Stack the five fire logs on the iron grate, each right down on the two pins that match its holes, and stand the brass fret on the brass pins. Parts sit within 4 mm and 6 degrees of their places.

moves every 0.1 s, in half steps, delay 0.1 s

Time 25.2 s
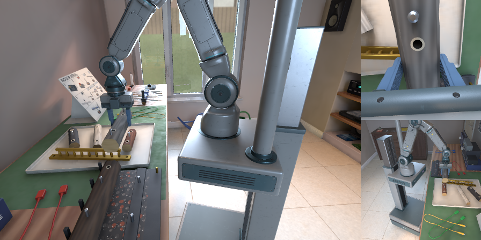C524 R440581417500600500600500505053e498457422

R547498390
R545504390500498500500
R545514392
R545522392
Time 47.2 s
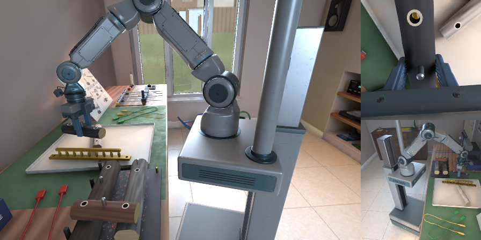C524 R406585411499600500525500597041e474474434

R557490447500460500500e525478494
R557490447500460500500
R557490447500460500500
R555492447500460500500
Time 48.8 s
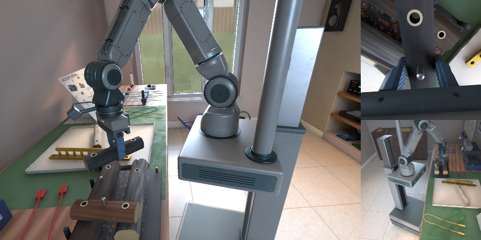C524 R451581368500600500433500574041e488461420

hold
hold
hold
R500512500
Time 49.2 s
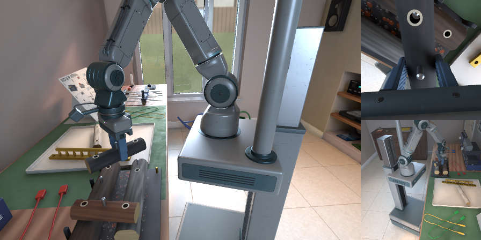C524 R453581367500600500432500574041e488461420

R500526500
R500532498
R500528498
R502522500
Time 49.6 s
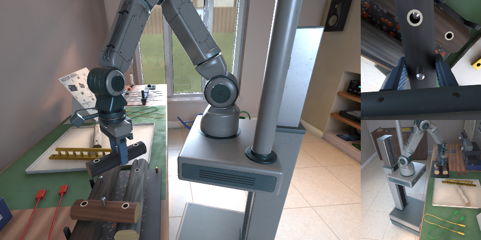C524 R453585367500600500433500574041e485463418

R500520500
R500520500
R500524500
R500526500
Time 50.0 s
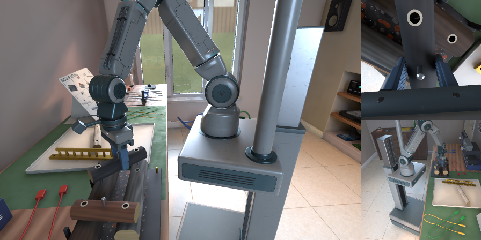C524 R453590366500600500433500574041e482465417

R500522500
R500514500
hold
hold
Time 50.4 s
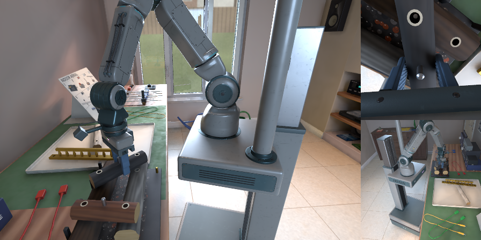C524 R453593366500600500432500574041e479467415

R500506502500500500525
hold
hold
hold
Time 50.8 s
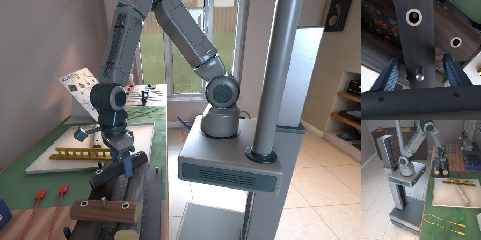C524 R453594367501600501432500574066e479467416

hold
hold
R500480500
R500458500
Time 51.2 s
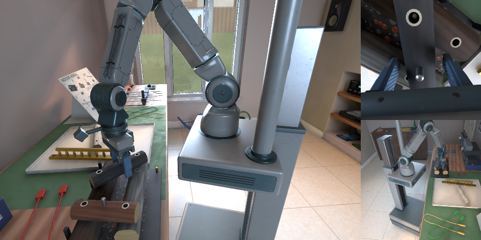C524 R453594367500600500432500574066e479467415

R495432506
R490418517e555468536
R476422540500494500500
R462440563500488500500
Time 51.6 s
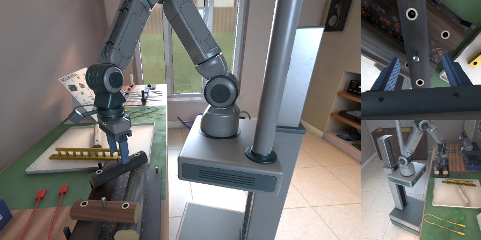C524 R451580369500600500432500574066e487462420

R448468579500476500500
R441494589500468500500
R439514592500464500500
R441524593500462500500
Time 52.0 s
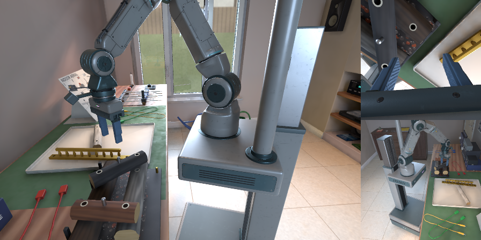C524 R441575384500600500421500561066e492461430

R441528593500460500500
R443528593500460500500e471542571
R441528591500462500500e473546570
R441528591500462502500e475546566
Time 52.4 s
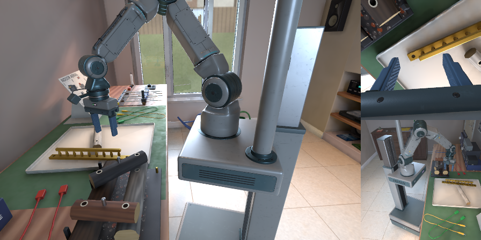C524 R429580403500600500407501537066e486468444

R441528591502462502500e478548562
R441528591502460502500
R443528591500460500500
R443528591500462500500
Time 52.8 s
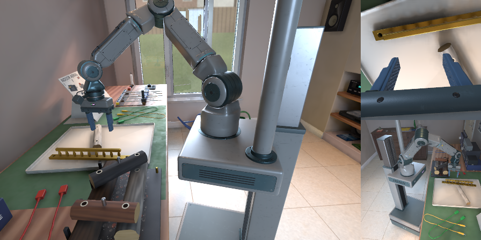C524 R418586421500600500401500511066e481477457

R441528591500462500500
R441528591502462502500
R441528591502460502500
R443528591500462502500
